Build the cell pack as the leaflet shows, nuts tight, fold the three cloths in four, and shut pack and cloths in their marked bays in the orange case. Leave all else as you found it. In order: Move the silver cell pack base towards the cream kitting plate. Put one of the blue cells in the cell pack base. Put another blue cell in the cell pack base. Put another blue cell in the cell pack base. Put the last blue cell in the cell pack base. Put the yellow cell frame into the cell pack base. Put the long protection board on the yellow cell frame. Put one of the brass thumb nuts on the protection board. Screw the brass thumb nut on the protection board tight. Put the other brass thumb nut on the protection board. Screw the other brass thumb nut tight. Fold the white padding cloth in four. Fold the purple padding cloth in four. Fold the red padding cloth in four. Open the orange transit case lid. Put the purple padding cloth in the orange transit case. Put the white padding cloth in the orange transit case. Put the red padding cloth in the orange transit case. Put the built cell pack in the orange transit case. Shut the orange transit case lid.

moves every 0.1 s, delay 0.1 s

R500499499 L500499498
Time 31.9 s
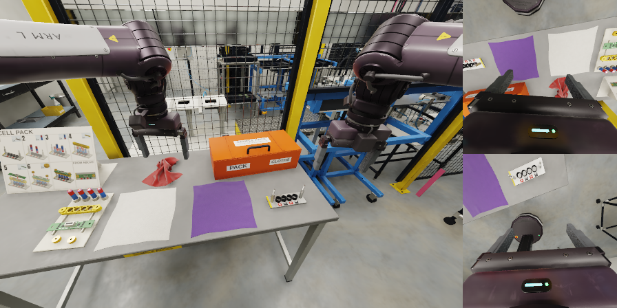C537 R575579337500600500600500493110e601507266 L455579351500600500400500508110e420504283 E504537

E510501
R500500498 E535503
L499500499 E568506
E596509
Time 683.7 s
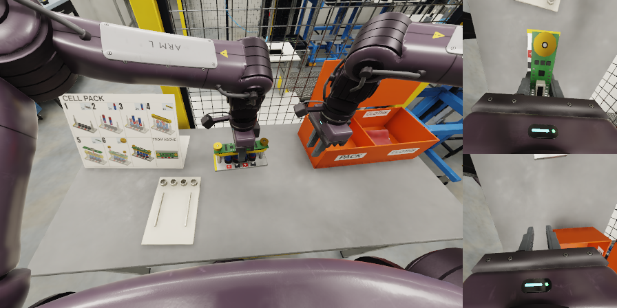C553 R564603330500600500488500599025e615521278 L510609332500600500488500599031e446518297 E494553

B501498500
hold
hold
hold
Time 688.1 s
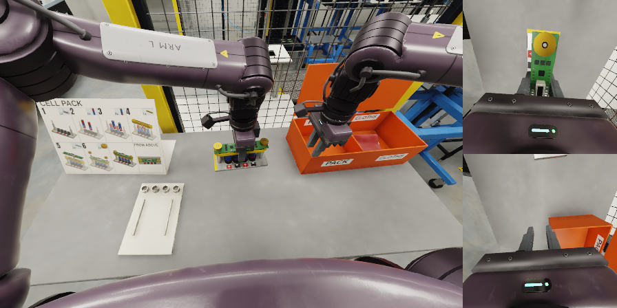C553 R564603330500600500488500599025e615521278 L510609332500600500488500599031e445518297 E494553

B501496500
B501496500
B501497500
B501497500
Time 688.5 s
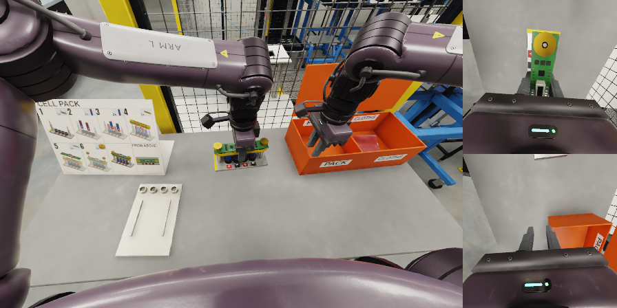C553 R564603330500600500488500599025e615521278 L510609332500600500488500599031e446518297 E494553

B501497500
B501497500
hold
B500499500
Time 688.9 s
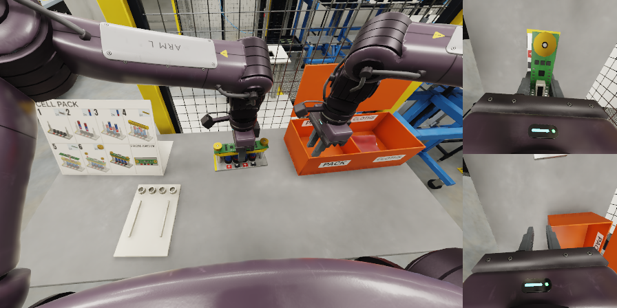C553 R564603330500600500488500599025e615521278 L510609332500600500488500599031e446518297 E494553

B500499500
B501498500
hold
hold
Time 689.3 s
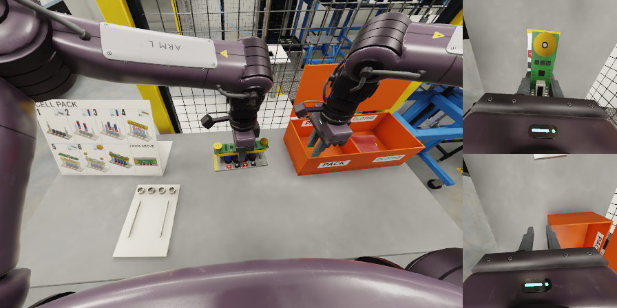C553 R564603330500600500488500599025e615521278 L510609332500600500488500599031e446518297 E494553

hold
B501497500
B502495500
B502494500
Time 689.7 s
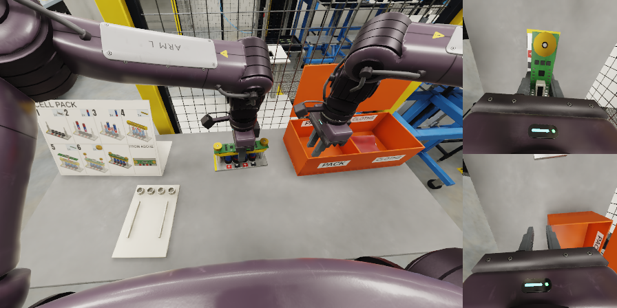C553 R564603330500600500488500599025e616521279 L510609332500600500488500599031e446518298 E494553

B501495500
hold
hold
hold
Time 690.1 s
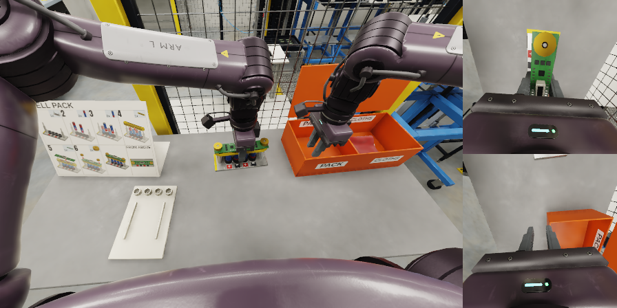C553 R563603330500600500488500599025e614521278 L510609332500600500488500599031e445518297 E494553

B500500500
B501499500
B501498500
B501498500
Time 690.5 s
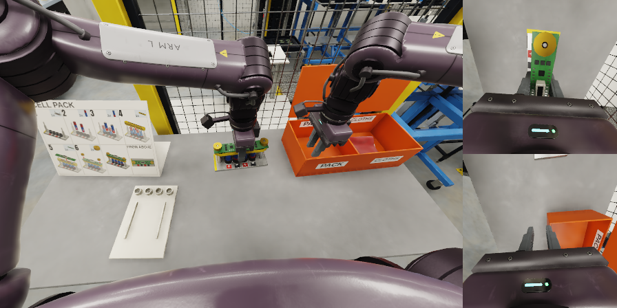C553 R564603330500600500488500599025e616521279 L510609332500600500488500599031e446518298 E494553

B500497500
B501497500
B501497500
B501497500
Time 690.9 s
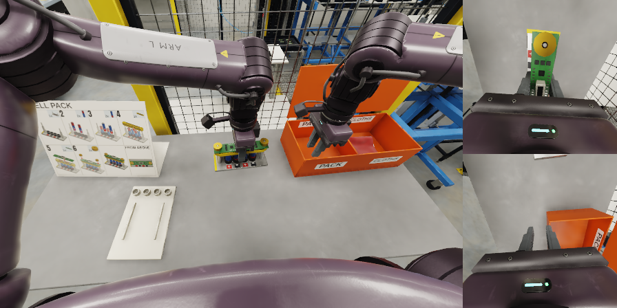C553 R564603330500600500488500599025e615521278 L510609332500600500488500599031e445518297 E494553

B501497500
B501497500
B501496500
B501495500
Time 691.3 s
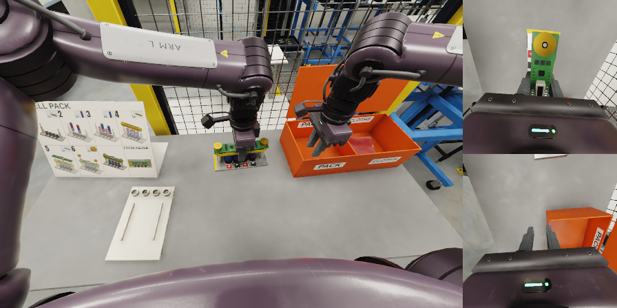C553 R564603330500600500488500599025e615521278 L510609332500600500488500599031e446518297 E494553

B502495500
B502496500
B501496500
B501495500
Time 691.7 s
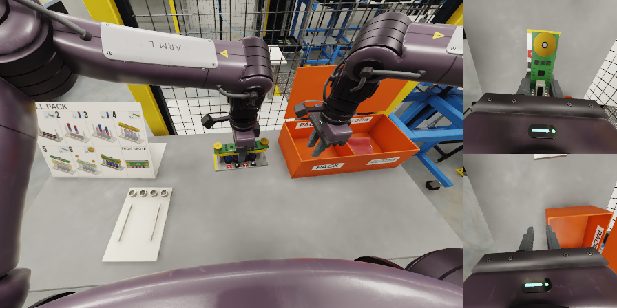C553 R564603330500600500488500599025e615521278 L510609332500600500488500599031e445518297 E494553

B502495500
B502495500
B502495500
B502495500
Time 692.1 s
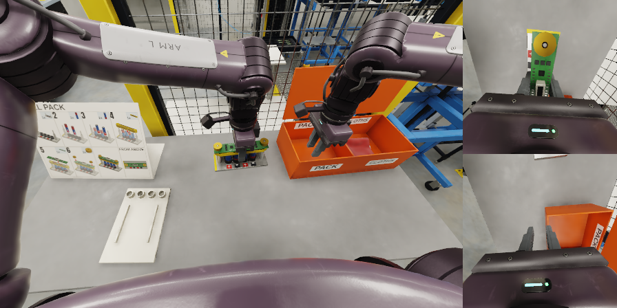C553 R564603330500600500488500599025e615521278 L510609332500600500488500599031e446518297 E494553

B501495500
B501495500
B502495500
B502495500
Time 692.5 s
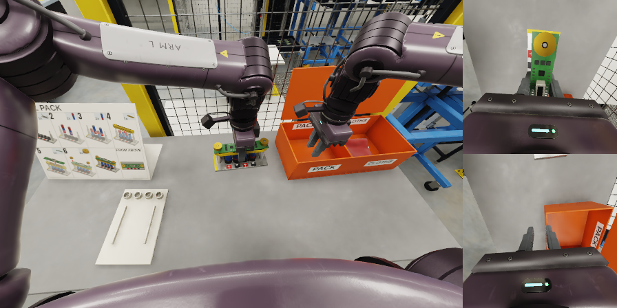C553 R564603330500600500488500599025e615521278 L510609332500600500488500599031e446518297 E494553

B501495500
B501495500
B502495500
B502495500
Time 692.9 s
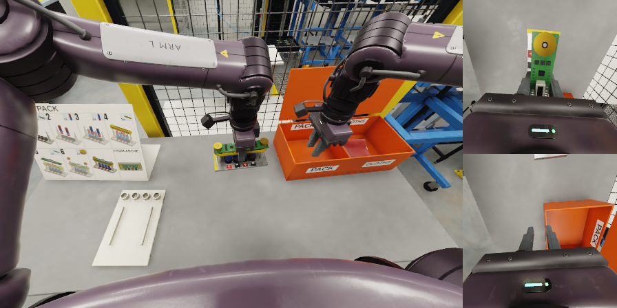C553 R564603330500600500488500599025e615521278 L510609332500600500488500599031e446518297 E494553

B501496500
B501496500
B502496500
B502496500
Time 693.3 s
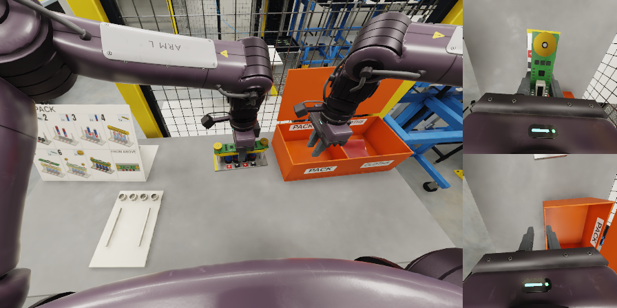C553 R564603330500600500488500599025e615521279 L510609332500600500488500599031e446518297 E494553

B501497500
B501497500
B501497500
B501497500
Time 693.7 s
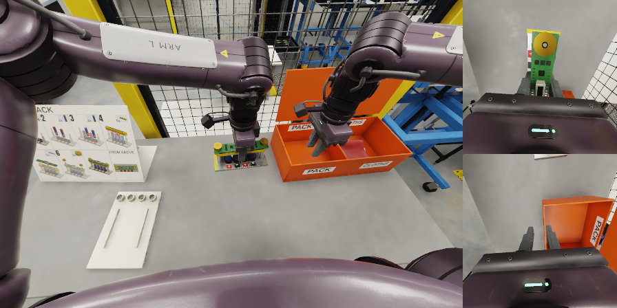C553 R564603330500600500488500599025e615521278 L510609332500600500488500599031e446518297 E494553

B500497500
hold
B501498500
hold
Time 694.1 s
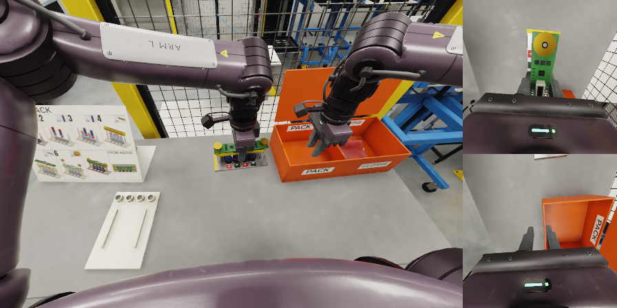C553 R564603330500600500488500599025e615521278 L510609332500600500488500599031e445518297 E494553

hold
B500499500
hold
hold
